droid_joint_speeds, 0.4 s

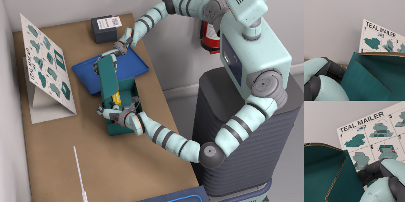R joints 33 64 -32 107 49 -19 103, 576 -204 963, 31 88 -36, 95 -31 4, 57, tips 13 2 104, 17 72 105, 3 72 106. L joints 67 41 -61 85 75 -18 81, 610 -29 964, -6 -92 -38, -100 5 2, 21, tips 12 -25 103, 17 -57 105, 3 -58 104. Torso joints 228. Base. Camera 792 1074 2307, -20 -61 -77, -96 29 2

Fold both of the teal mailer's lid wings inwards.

[0.00, 0.00, 0.00, 0.00, 0.00, 0.00, 0.00, 0.48, 0.000, 0.000, 0.000, 0.000, 0.000, 0.000, 0.000, 0.000, 0.000, -0.04, 0.01, 0.05, 0.06, -0.10, -0.05, 0.09, 0.00, 0.005, 0.094, -0.015, 0.003, -0.045, 0.002, 0.000, -0.051, 0.001, 0.000, 0.000, 0.000, 0.000]
